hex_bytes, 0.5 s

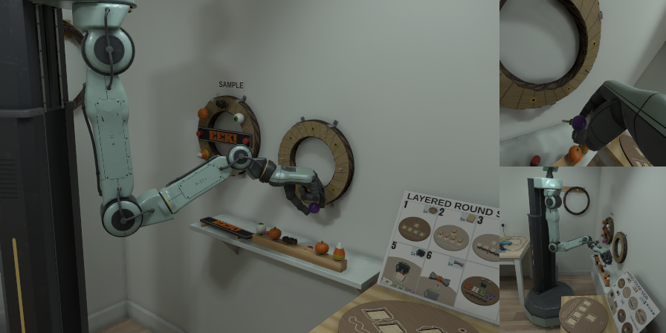R 188 408 1306, 46 88 10, 89 -45 -10, 15, tips 20 32 148, 21 78 150, 8 54 75, -14 51 67. Camera 566, 0 22 98, 100 -1 0

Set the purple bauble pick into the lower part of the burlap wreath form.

83D8C27646E4ADCB76FFA800800800800800800800800800800800800
